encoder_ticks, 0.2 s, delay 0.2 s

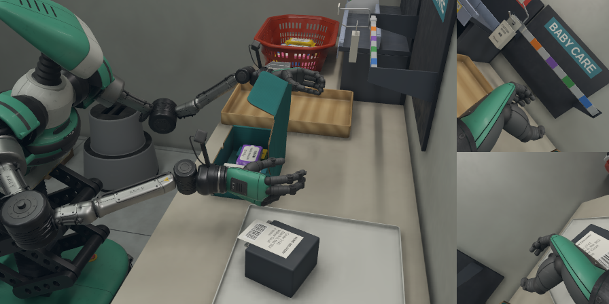R joints 93 47 -65 85 5 -28 158, 826 -196 959, 71 70 -1, 70 -71 1, 58, tips 15 10 125, 24 83 125, 6 83 125, -10 40 66, -21 39 60. L joints 68 21 -3 81 36 -37 76, 827 272 969, 70 -71 -3, -71 -70 -3, 58, tips 15 -10 124, 21 -83 125, 4 -83 125, -12 -84 122, -27 -86 110. Torso joints 71. Base. Camera 916 -1106 1521, -21 84 -50, 97 24 0
3111,2584,1314,3019,2108,1727,3844,58,15,10,125,24,83,125,6,83,125,-10,40,66,-21,39,60,2821,2290,2011,2971,2453,1628,2914,58,15,-10,124,21,-83,125,4,-83,125,-12,-84,122,-27,-86,110,71,0,0,2048

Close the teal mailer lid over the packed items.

3111,2584,1314,3019,2108,1727,3844,58,15,10,124,24,84,125,6,83,125,-10,40,67,-21,38,59,2820,2275,2012,2955,2455,1645,2917,58,15,-10,124,21,-84,125,4,-83,125,-12,-84,122,-27,-86,110,71,0,0,2048
